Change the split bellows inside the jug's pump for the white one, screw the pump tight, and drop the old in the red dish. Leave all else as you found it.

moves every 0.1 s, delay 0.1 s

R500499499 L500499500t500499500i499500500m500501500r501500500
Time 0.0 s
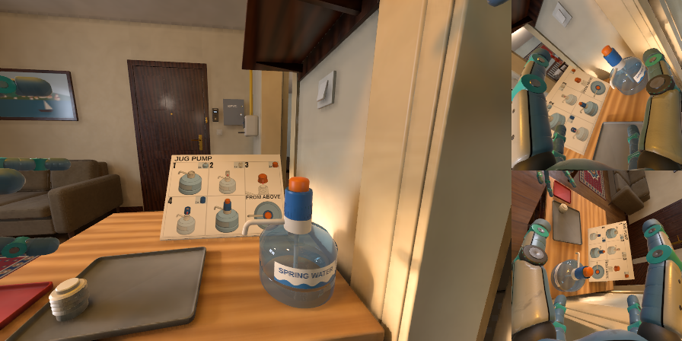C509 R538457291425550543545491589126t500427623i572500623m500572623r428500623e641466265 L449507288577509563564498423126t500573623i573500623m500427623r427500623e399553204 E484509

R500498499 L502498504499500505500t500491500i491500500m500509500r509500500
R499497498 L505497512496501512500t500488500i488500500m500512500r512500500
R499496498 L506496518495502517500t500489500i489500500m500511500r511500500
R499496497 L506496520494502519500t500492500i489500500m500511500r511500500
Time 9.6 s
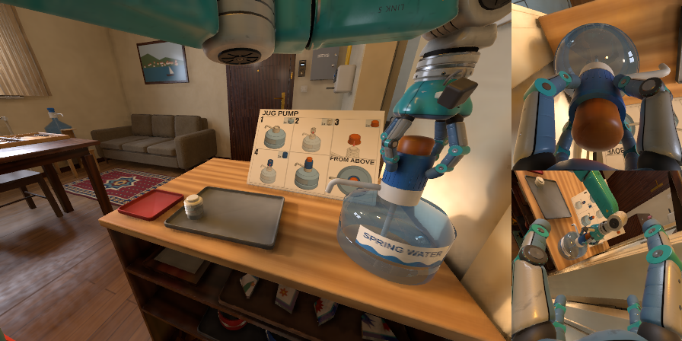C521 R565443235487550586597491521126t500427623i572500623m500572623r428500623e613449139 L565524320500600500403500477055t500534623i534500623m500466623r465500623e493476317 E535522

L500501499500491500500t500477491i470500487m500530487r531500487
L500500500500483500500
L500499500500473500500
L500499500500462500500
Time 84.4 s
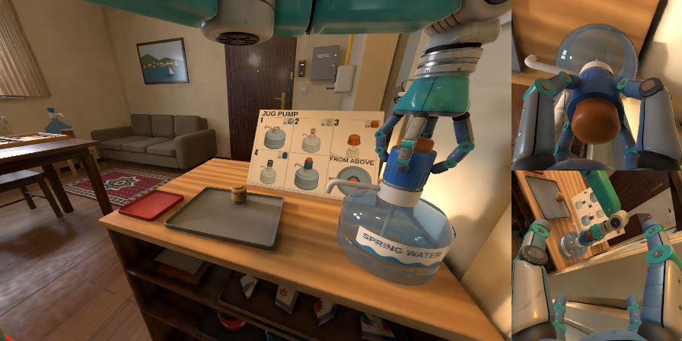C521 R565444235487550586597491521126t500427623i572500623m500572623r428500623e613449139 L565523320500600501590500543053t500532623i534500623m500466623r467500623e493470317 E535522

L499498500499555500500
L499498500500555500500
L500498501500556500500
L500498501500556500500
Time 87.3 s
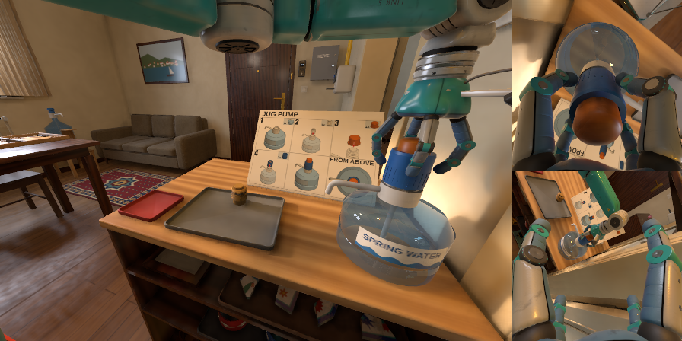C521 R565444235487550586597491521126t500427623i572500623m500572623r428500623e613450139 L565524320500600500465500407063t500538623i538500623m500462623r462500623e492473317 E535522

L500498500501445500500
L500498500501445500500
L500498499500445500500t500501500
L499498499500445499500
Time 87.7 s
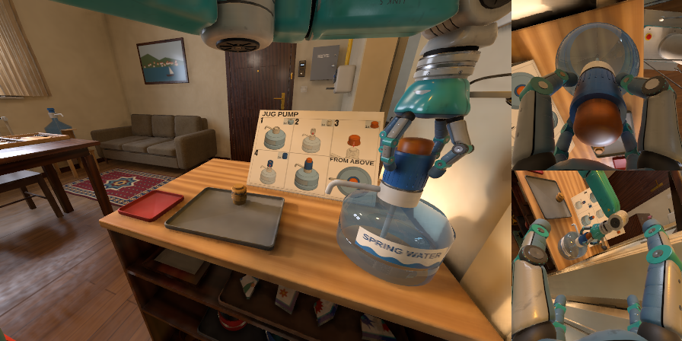C521 R565444235487550586597491521126t500427623i572500623m500572623r428500623e613450139 L565524320500600500544500410063t500538623i538500623m500462623r462500623e493472317 E535522

L499498499501445499500
L499498500500445500500
L500498500500445500500
L500498499500445500500
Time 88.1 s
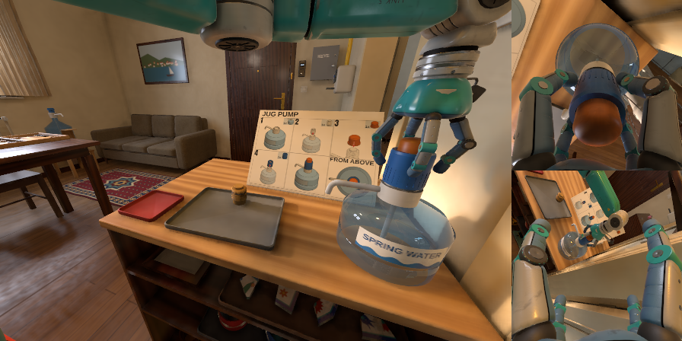C521 R565444235487550586597491521126t500427623i572500623m500572623r428500623e613450139 L565524320500600500595500470064t500539623i538500623m500462623r462500623e493472317 E535522

L500498499501446500500
L500498500501446500500
L500498500500445500500
L499498499500445500500
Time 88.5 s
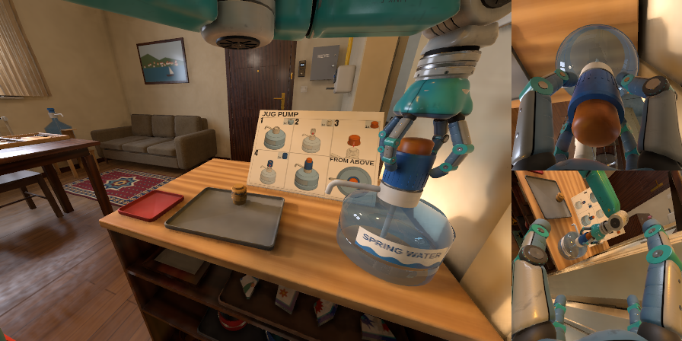C521 R565444235487550586597491521126t500427623i572500623m500572623r428500623e613450139 L565524320500600500588500548064t500539623i538500623m500462623r462500623e493472317 E535522

L499498499501445500500
L500498499501445500500
L500498500500445499500
L500498500500449499500
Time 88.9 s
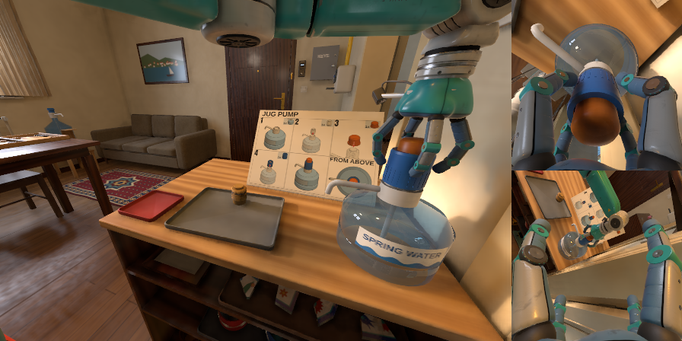C521 R565444235487550586597491521126t500427623i572500623m500572623r428500623e613450139 L565524320499600500535500594064t500539623i538500623m500462623r462500623e493471317 E535522

L499499500500468500500
L499498499500488500500
hold
hold
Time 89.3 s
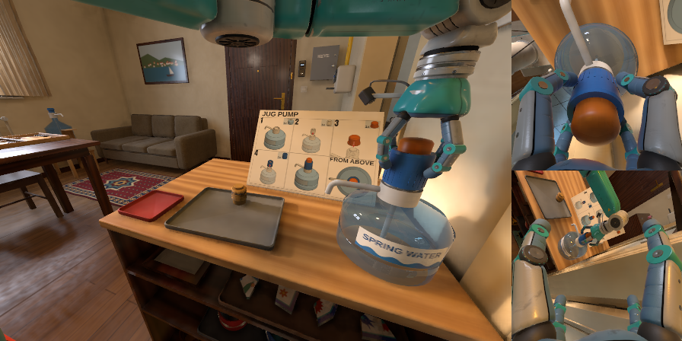C521 R565444235487550586597491521126t500427623i572500623m500572623r428500623e613450139 L565524320500600500497500600064t500539623i538500623m500462623r462500623e493471317 E535522

Lt500496500i496500500m500504500r504500500
Lt500495500i495500500m500505500r505500500
Lt500495500i495500500
Lt500495500i500500501m500499500r505500500
L500498500500504500500t500497499i497500499m500503499r503500499
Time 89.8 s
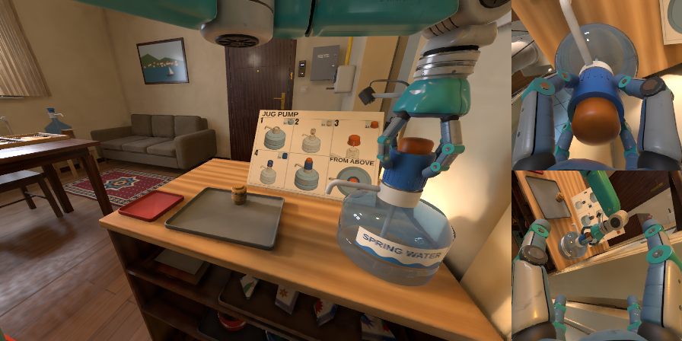C521 R565444235487550586597491521126t500427623i572500623m500572623r428500623e613450139 L565524320500600500497500600057t500535623i536500623m500464623r465500623e493471317 E535522

L500499500500523500500t500492498i488500497m500512497r511500497
L500499499500543500500t500488496i480500493m500521494r518500494
L500498499500553500500t500486496i478500493m500523493r520500494
L499498500500555500500
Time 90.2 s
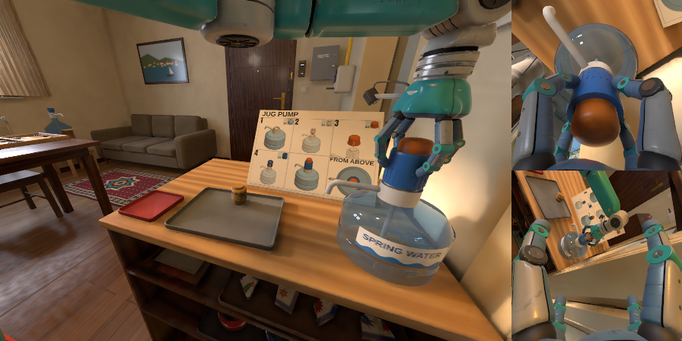C521 R565444235487550586597491521126t500427623i572500623m500572623r428500623e613450139 L565524320500600500538500592054t500533623i534500623m500465623r467500622e493471317 E535522

L499498500500555500500t500487496
L499498500500555500500
L499498500500556500500
L499498500500556500500
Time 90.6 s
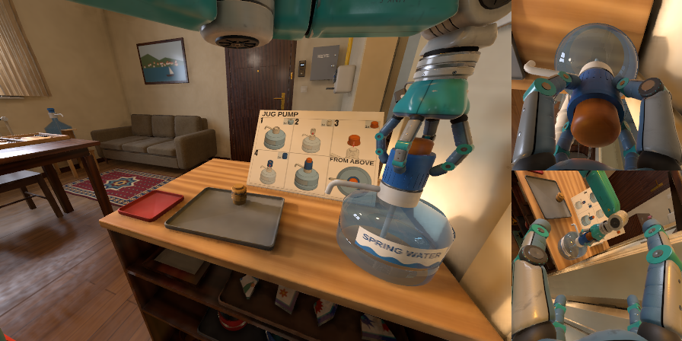C521 R565444235487550586597491521126t500427623i572500623m500572623r428500623e613450139 L565524320500600500594500535053t500532623i534500623m500466623r467500623e493471317 E535522

L500498500500555500500
L500498501500555500500
L500498501500556500500
L500498501500556500500
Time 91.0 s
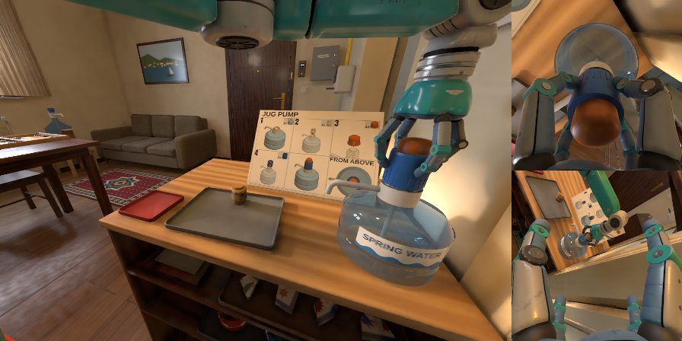C521 R565444235487550586597491521126t500427623i572500623m500572623r428500623e613450139 L565524320500600500594500465053t500532623i534500623m500466623r467500623e493472317 E535522

L500498501500555500500i480499494r520499494
L500498501500555500500
L500498501500555500500i480499494r520499494
L500498501500556500500i480499493m500521493r520499493
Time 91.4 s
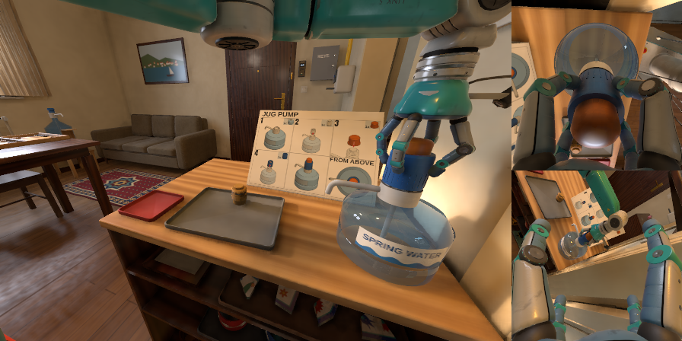C521 R565444235487550586597491521126t500427623i572500623m500572623r428500623e613450139 L565524320500600500529500404053t500533623i534500623m500466623r467500623e493472318 E535522

L501498501500556500500i480499493r520499493
L501498501500555500500i480499493r520499493
L501498501500555500500i480499494r520499494
L501498501500556500500i480499494r520499494
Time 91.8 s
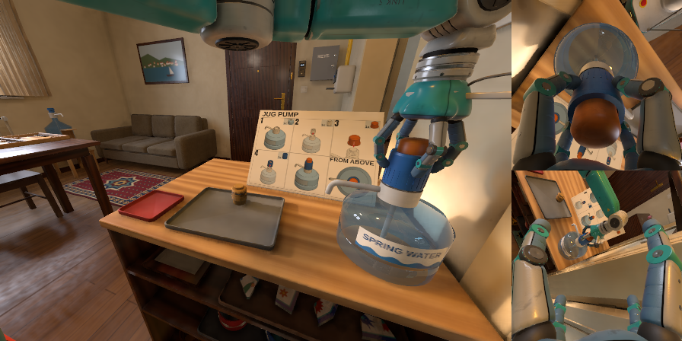C521 R565444235487550586597491521126t500427623i572500623m500572623r428500623e613450139 L565524320500600500450500413053t500533623i534500623m500466623r467500623e493472317 E535522

L501498500500556500500i480499494m500520494r520499494
L501498500499552500500i480499494r520499494
L501498500499532500500i480499493r520499493
L501498500500512500500i480499493r519499493
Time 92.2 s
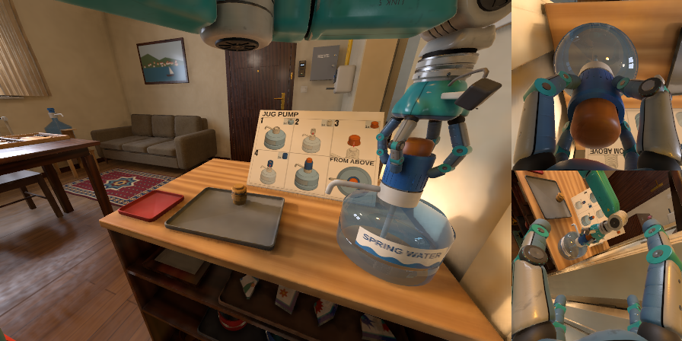C521 R565444235487550586597491521126t500427623i572500623m500572623r428500623e613450139 L565524320500600499404499472053t500533623i534500623m500466623r467500623e493472317 E535522

Li480498493r519498493
Li479498493r519498493
Lt500490497i484499496m500516496r515499496
L501498499500498499500t500497499i494500499m500505499r505500499
L501498499500497499500t500501500i501500500m500499500r499500500
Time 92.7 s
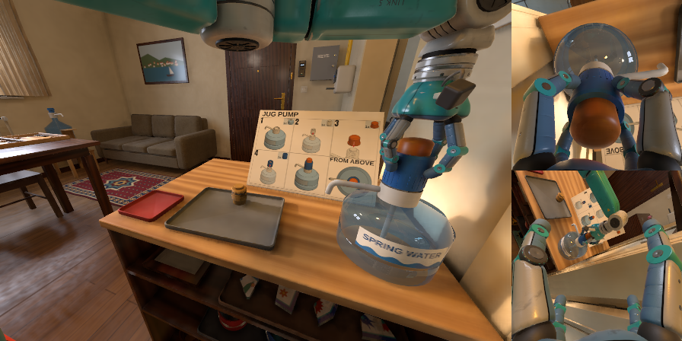C521 R565444235487550586597491521126t500427623i572500623m500572623r428500623e613450139 L565524320500600500403500476054t500533623i534500623m500466623r467500623e493472318 E535522

L501498500500496500500t500502500i502500500m500498500r498500500
L501498500500491500500t500503500i503500500m500497500r497500500
L501498499500473500500t500503500i503500500m500497500r497500500e501504499
L500498499500455500500m500498500
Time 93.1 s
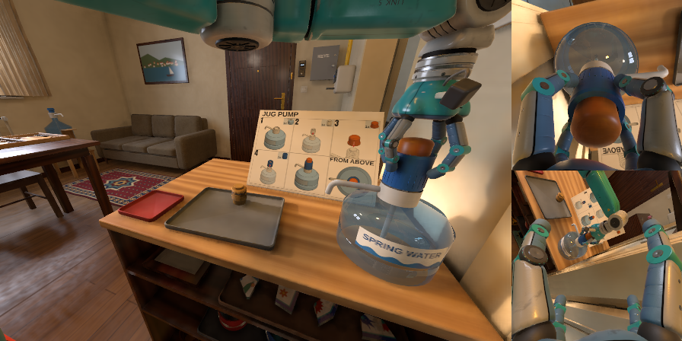C521 R565444235487550586597491521126t500427623i572500623m500572623r428500623e613450139 L565524320500600500405500470059t500536623i537500623m500464623r465500623e493472317 E535522

L499499499500447500500i501500500
L499499499501445500500t500501500r498500500
L500498499501445500500
L500498499500445500500
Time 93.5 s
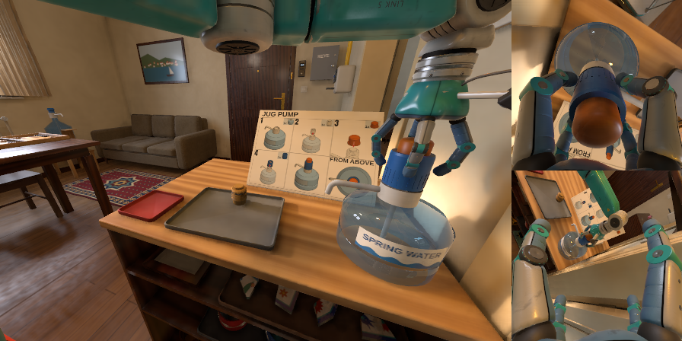C521 R565444235487550586597491521126t500427623i572500623m500572623r428500623e613450139 L565524320500600500458500409063t500538623i539500623m500462623r462500623e493473317 E535522

L500498499500445499500m500499500
L499498500501445499500
L499498500501445500500
L500498499500445500500
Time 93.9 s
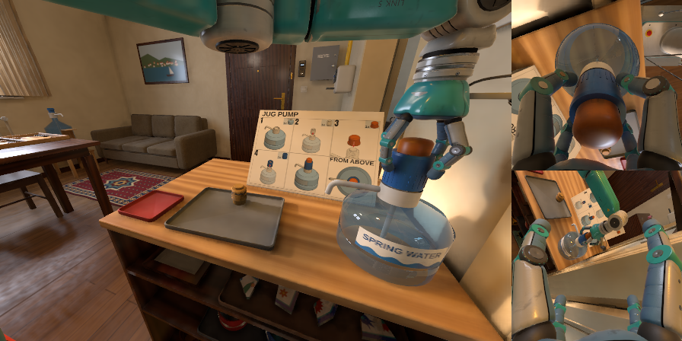C521 R565444235487550586597491521126t500427623i572500623m500572623r428500623e613450139 L565524320500600500527500404063t500539623i539500623m500462623r462500623e492473317 E535522

L500498499500445500500
L500498500500445500500
L499498500501445500500
L499498499501445499500
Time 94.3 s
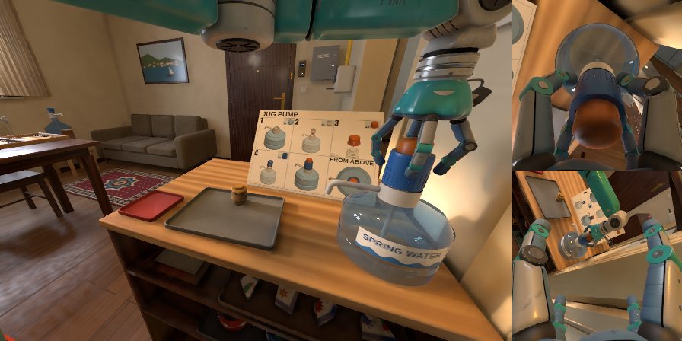C521 R565444235487550586597491521126t500427623i572500623m500572623r428500623e613450139 L565524320500600500593500463064t500539623i539500623m500461623r462500623e493472317 E535522

L500498499501444499500
L500499500500444500500
L500498500500445500500
L499498499500445500500
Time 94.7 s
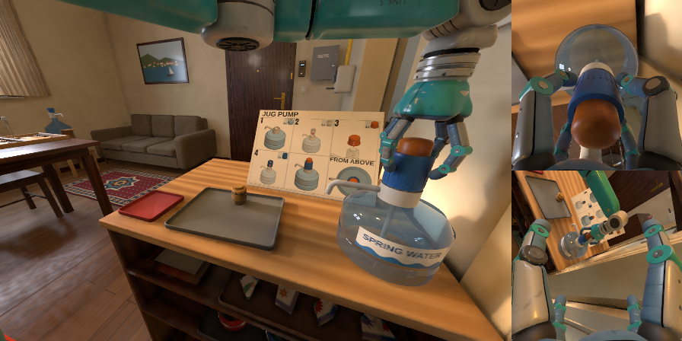C521 R565444235487550586597491521126t500427623i572500623m500572623r428500623e613450139 L565524320500600500590500543064t500539623i539500623m500461623r462500623e493472317 E535522

L499498499500445500500
L499498499500445500500
L500498500501445500500
L500498500501445500500
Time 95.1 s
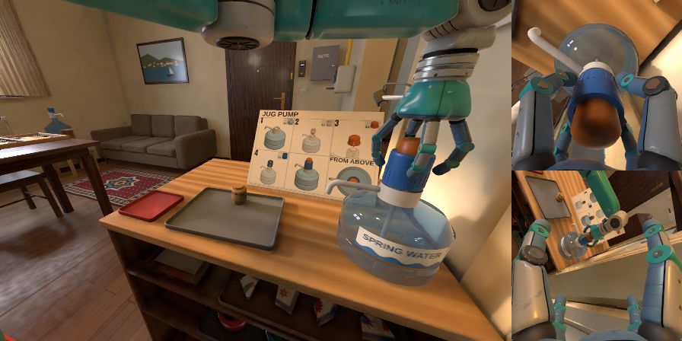C521 R565444235487550586597491521126t500427623i572500623m500572623r428500623e613450139 L565524320500600500531500595064t500539623i539500623m500461623r462500623e493472317 E535522

L500498499500445500500
L500498499500448500500
L499498500500467500500
hold
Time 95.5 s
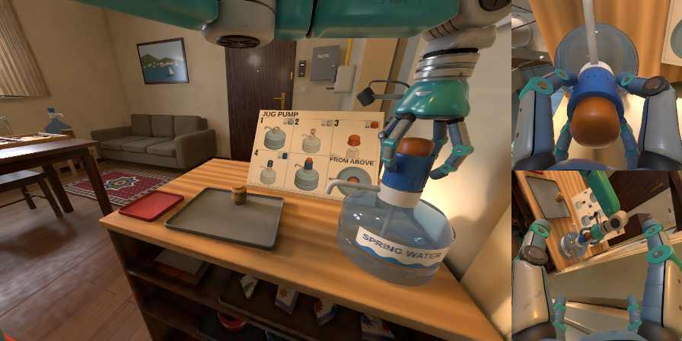C521 R565444235487550586597491521126t500427623i572500623m500572623r428500623e613450139 L565524320499600500463500593064t500539623i539500623m500461623r462500623e493471317 E535522

hold
L500499499
Lt500496500i496500500m500504500r504500500
Lt500495500i495500500m500505500r505500500
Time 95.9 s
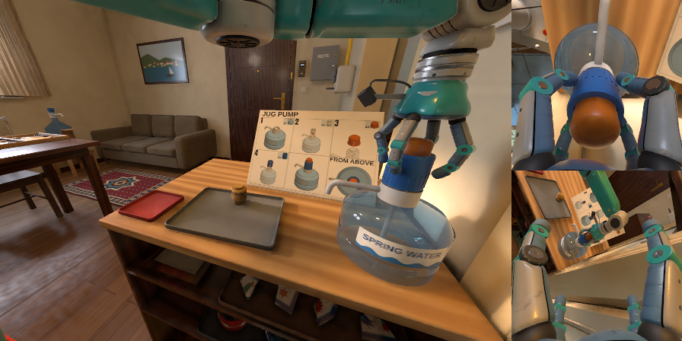C521 R565444235487550586597491521126t500427623i572500623m500572623r428500623e613450139 L565524320499600499454500589063t500538623i538500623m500462623r462500623e493471317 E535522

Lt500495500i495500500
Lt500495500i499500500m500505500r505500500
L500498500501503500500t500500499m500499500r505500500
L500498500500522500500t500499500i498500500m500501500r501500500
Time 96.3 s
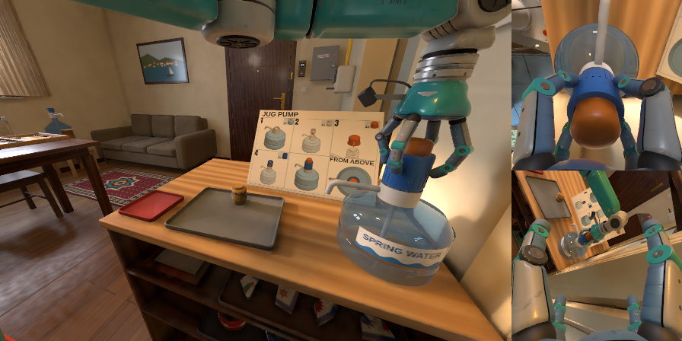C521 R565444235487550586597491521126t500427623i572500623m500572623r428500623e613450139 L565524320499600499454500589056t500534623i536500623m500465623r466500623e493471317 E535522

L499498499500542500500t500493498i489500498m500509498r508500498
L499498499500552500500t500487497i481500495m500518495r515500495
L499498500500554500500t500485496i478500493m500522493r520500493
L500498500500554500500t500485495r520500493
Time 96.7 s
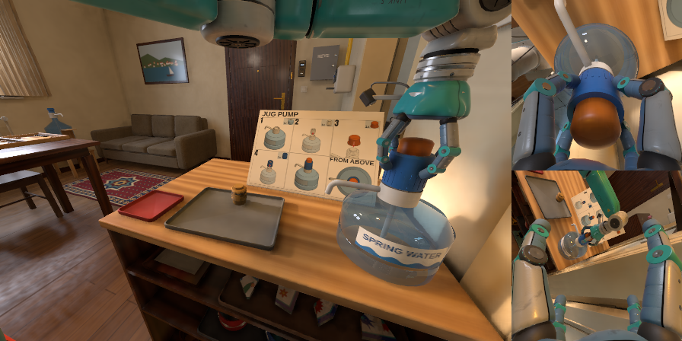C521 R565444235487550586597491521126t500427623i572500623m500572623r428500623e613450139 L565525320499600500523500597053t500533623i534500623m500466623r467500623e493471317 E535522

L500498500500554500500
L499498500500554500500
L499498500500554500500t500486496
L499498500499554500500
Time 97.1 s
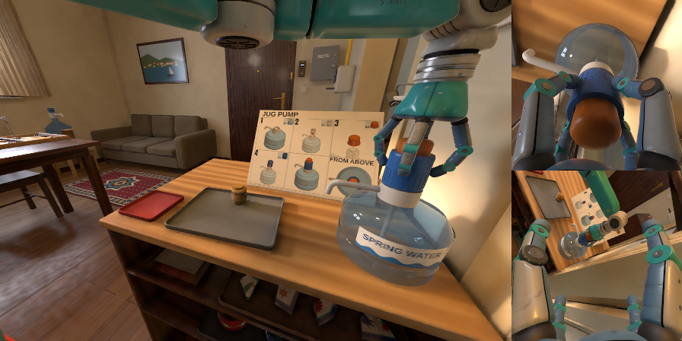C521 R565444235487550586597491521126t500427623i572500623m500572623r428500623e613450139 L565525320500600501586500552053t500532623i534500623m500466623r468500623e493472317 E535522

L500498501499554500500
L500498501500555500500e500504500
L500498501500555500500
L500498501500554500500
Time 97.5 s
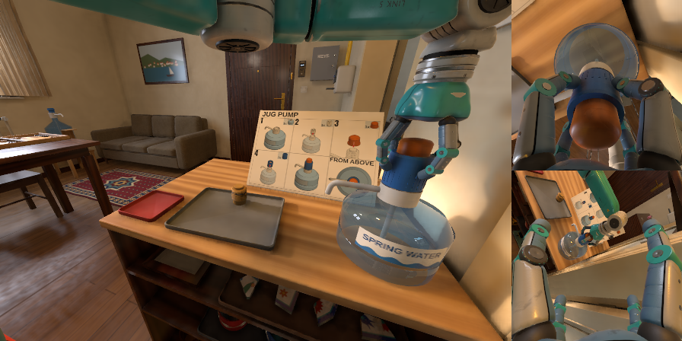C521 R565444235487550586597490521126t500427623i572500623m500572623r428500623e613450139 L565525320500600500599500484053t500532623i534500623m500466623r467500623e493473317 E535522

L500498501500554500500
L500499501500554500500
L500499501500554500500
L501499501500554500500
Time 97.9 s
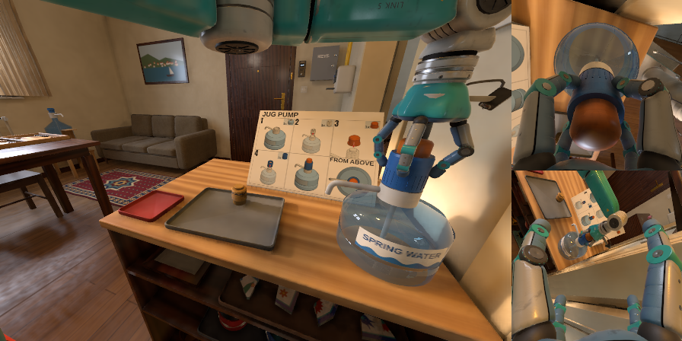C521 R565444235487550586597490521126t500427623i572500623m500572623r428500623e613450139 L565525320500600500549500413053t500533623i534500623m500466623r467500623e492473318 E535522

L501500501500554500500
L501500501500554500500
L501500501500553500500
L501500501500546500500
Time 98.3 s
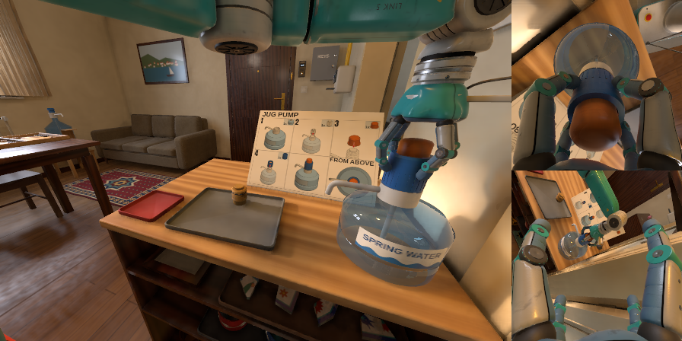C521 R565444235487550586597490521126t500427623i572500623m500572623r428500623e613450139 L565525320501600500481500402053t500533623i534500623m500466623r467500623e492473318 E535522

L501500500500538500500
L501500500500529500500
L501500500500523500500
L501500500500519500500
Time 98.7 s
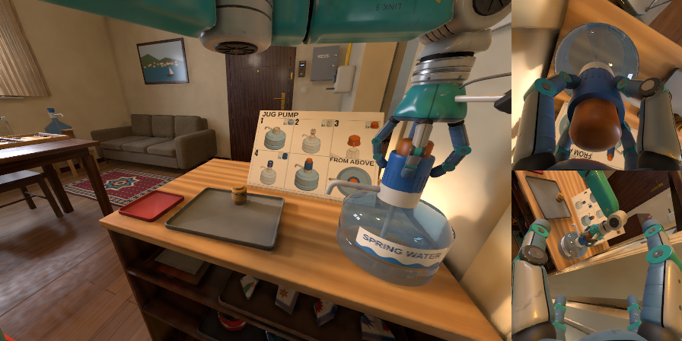C521 R565444235487550586597491521126t500427623i572500623m500572623r428500623e613450139 L565525320501600499433500426053t500533623i534500623m500467623r467500623e492473318 E535522

L501500500501515500500
L501500499501510500500
hold
hold
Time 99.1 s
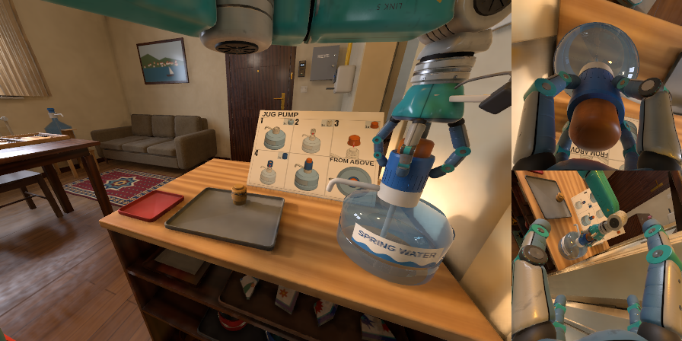C521 R565444235487550586597491521126t500427623i572500623m500572623r428500623e613450139 L565525320501600500425500434053t500533623i534500623m500466623r467500623e492473318 E535522

hold
Lt500491498i487500497m500513497r512500497
L500499498t500499500i498500500m500502500r502500500
L500498498t500501500i501500500m500499500r499500500
Lt500502500i502500500m500498500r498500500
L500498499t500503500i503500500m500497500r497500500
L499495499t500507500i506500500m500495500r494500500
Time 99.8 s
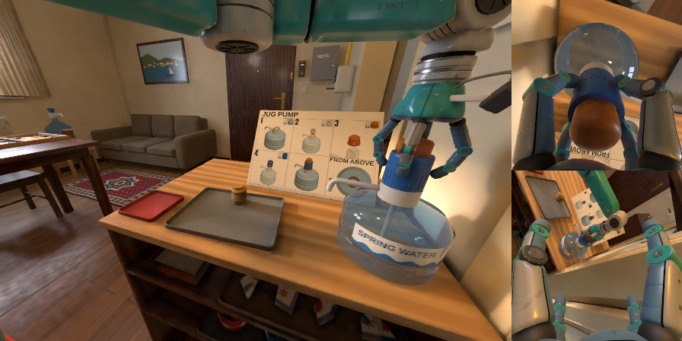C521 R565444235487550586597491521126t500427623i572500623m500572623r428500623e613450139 L565525320500600500424500435058t500535623i536500623m500464623r464500623e493473317 E535522

L499484499t500508500i507500500m500492500r491500500
L500472500i506500500m500494500r493500500
L500464500
L498463500
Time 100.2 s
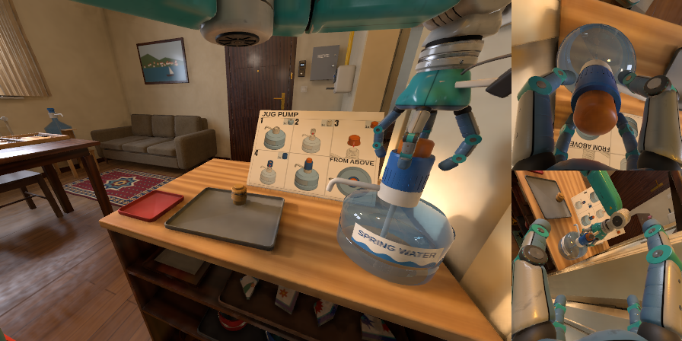C521 R565444235487550586597491521126t500427623i572500623m500572623r428500623e613450139 L565519320501600500423501436071t500542623i542500623m500458623r458500623e493470317 E535522

L487467505502496498500
L475474511504492496500
L462484517506489494500
L454492519506488493500e445500534
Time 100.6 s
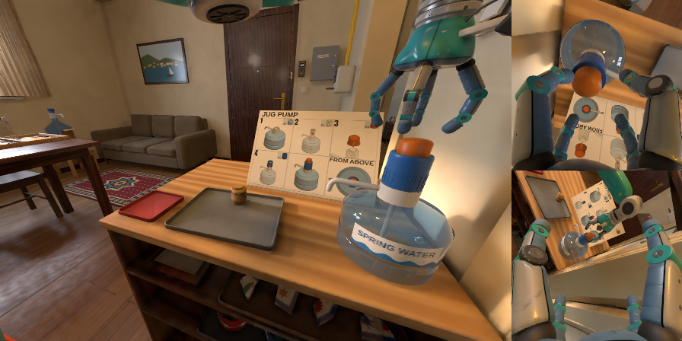C521 R565444235487550586597491521126t500427623i572500623m500572623r428500623e613450139 L558505323505600505428506430073t500543623i543500623m500457623r456500623e481461325 E535522

L451494521506488492500
L451495521505488492500
L451496520505488492500
L451498521505488492500
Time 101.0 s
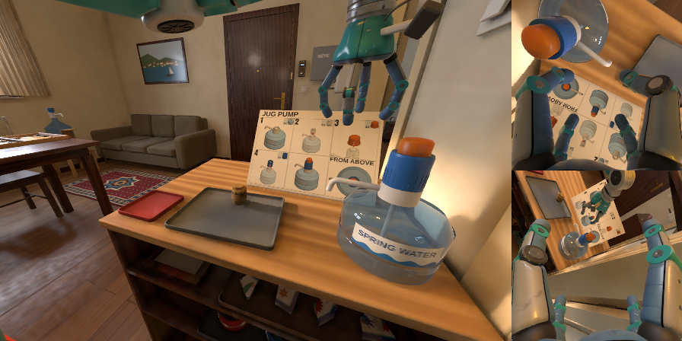C521 R565444235487550586597491521126t500427623i572500623m500572623r428500623e613450139 L538504333515598515444521420073t500543623i543500623m500457623r456500623e456462336 E535522

L452503522504489491500
L453508522504489491500
L454514521504489491500
L457519521504489491500
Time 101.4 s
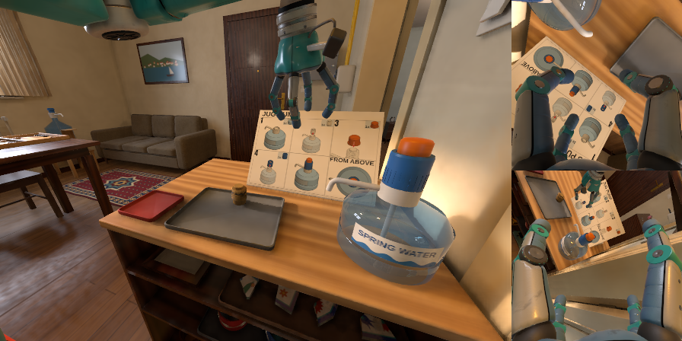C521 R565444235487550586597491521126t500427623i572500623m500572623r428500623e613450139 L520505341523594524460532414073t500543623i543500623m500457623r456500623e436463338 E535522

L459525520504489490500
L462529520503489490500
L465533519503489490500
L468536518503489489500
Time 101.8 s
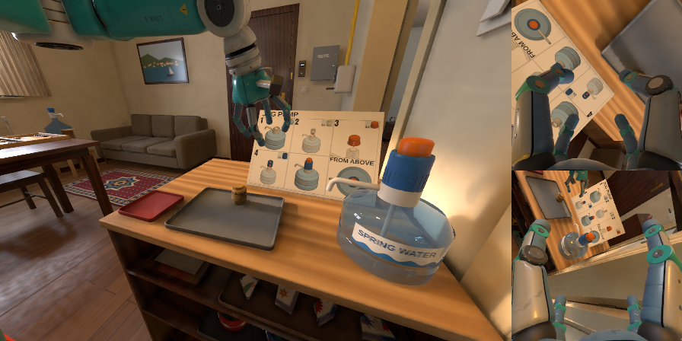C521 R565444235487550586597491521126t500427623i572500623m500572623r428500623e613450139 L502516350532588534480541411073t500543623i543500623m500457623r456500623e413468334 E535522

L470539517503490488500
L472540517502491488500
L474540516502491489500
L476538515502491489500
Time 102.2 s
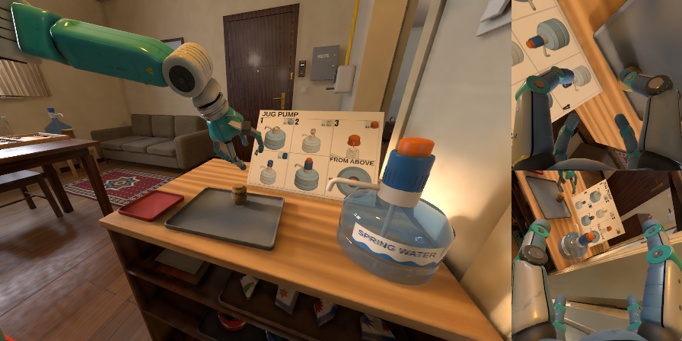C521 R565444235487550586597491521126t500427623i572500623m500572623r428500623e613450139 L488535360541580544504547412073t500543623i543500623m500457623r456500623e396476326 E535522

L481529510501493491500
L487518507501496495500
L494508503501498498500
L498502501
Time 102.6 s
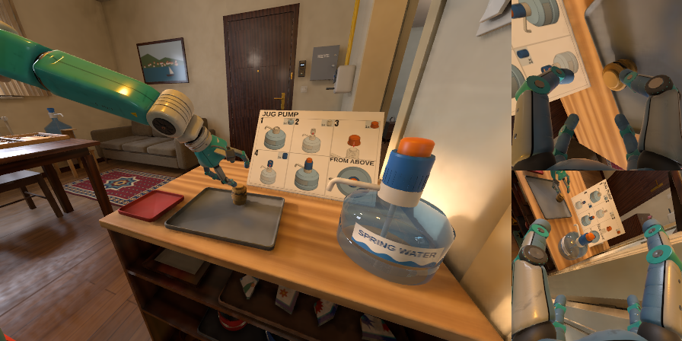C521 R565444235487550586597491521126t500427623i572500623m500572623r428500623e613450139 L481547364545574549516548414073t500543623i543500623m500457623r456500623e391480323 E535522

hold
hold
L508508501t500496500i496500500m500504500r504500500e507507505
L515519502t500497499r505500499e515517509
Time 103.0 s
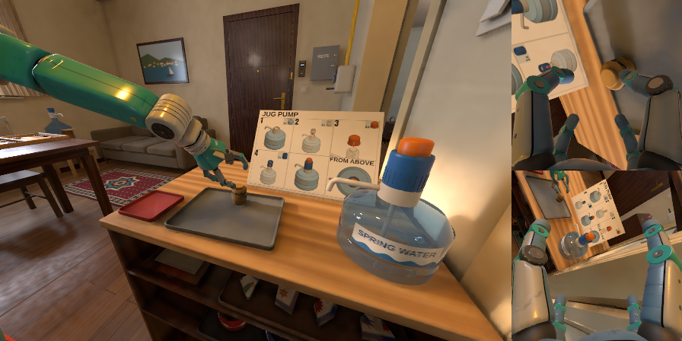C521 R565444235487550586597491521126t500427623i572500623m500572623r428500623e613450139 L481547364545574550517548414073t500543623i543500623m500457623r456500623e391480323 E535522

L513526501t500492498i488500498m500512498r512500498
L505528500t500498500i497500500m500503500r502500500
L500526499t500493499i490500498m500510498r509500499
L499522499t500502501i503500501m500497501r497500501
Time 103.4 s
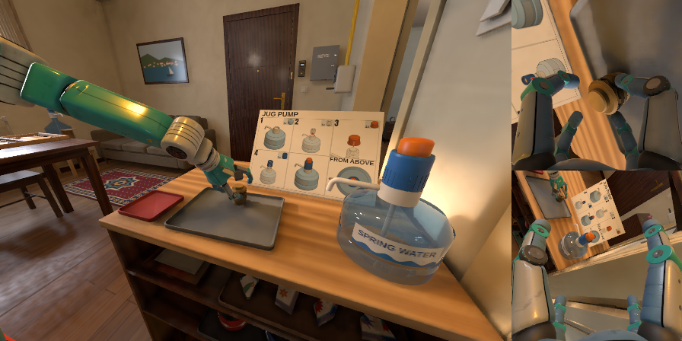C521 R565444235487550586597491521126t500427623i572500623m500572623r428500623e613450139 L486561365545574550517548414059t500537623i535500623m500465623r464500623e397491326 E535522

L500512499
L500503500
Lt500501500
hold
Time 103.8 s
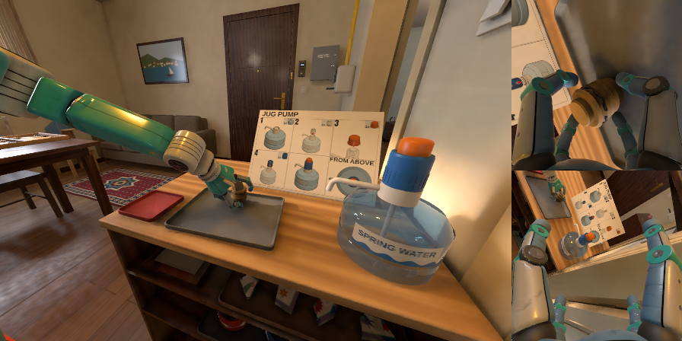C521 R565444235487550586597491521126t500427623i572500623m500572623r428500623e613450139 L486564365545574550517548414063t500539623i538500623m500462623r462500623e397493326 E535522

Lt500496500i495500500m500505500r504500500
Lt500495500r505500500
Lt500495500i495500500m500505500r505500500
Lt500495500i494500500m500506500r505500500
Lt500495500i494500500m500506500r505500500
